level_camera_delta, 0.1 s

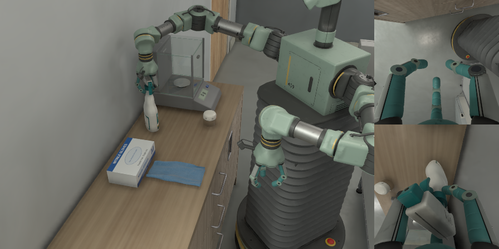R -187 843 1423, 0 100 0, -75 0 66, 22, tips 0 -17 146, 18 10 146, -17 9 146. L 232 847 853, 0 100 0, -7 0 100, 42, tips 0 29 146, 25 -15 146, -25 -15 146. Camera 1047, -1 59 81, 100 2 0

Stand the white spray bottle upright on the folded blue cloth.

R500494500500500500485t500521489i474485483m525486483 L500500500500500500501t500500500i500500500m500500500
